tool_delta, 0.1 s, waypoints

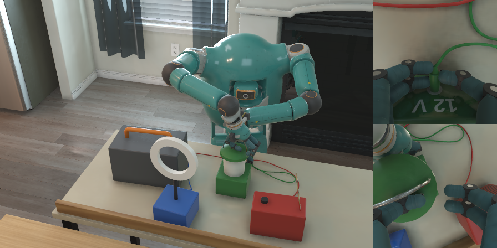R 186 998 1291, 29 95 15, 81 -16 -56, 24, tips 0 -21 129, 12 20 131, -12 20 130. L 177 1166 1406, 1 100 -1, 94 -2 -33, 7, tips 0 13 128, 12 -10 130, -12 -12 131. Base. Camera 2019, -2 56 83, 100 3 0

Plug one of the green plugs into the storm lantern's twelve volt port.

R493497518498500499509t500491507i500501501m500499500 L498500501499500500522t500512502i500488501m500491500 B500501500
